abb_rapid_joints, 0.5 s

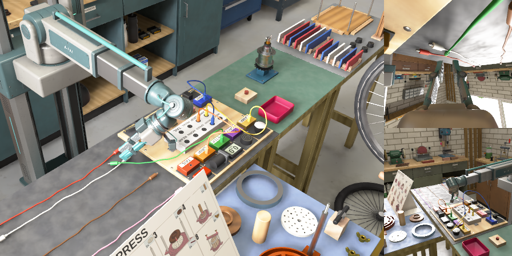R joints -1 86 94 90 -40 -113 -60, 595 -125 54, -43 -60 -67, 81 -59 1, 20. Torso joints 624. Camera 1369 -743 960, -49 60 -63, 75 66 5
MoveAbsJ [-1.0,85.9,94.4,90.5,-39.9,-113.1,-59.6], vmax, fine, tool0;
g_MoveTo 20.0;
Set_torso [624.3];

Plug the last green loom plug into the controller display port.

MoveAbsJ [-1.0,85.3,94.8,90.9,-40.5,-113.0,-59.6], vmax, fine, tool0;
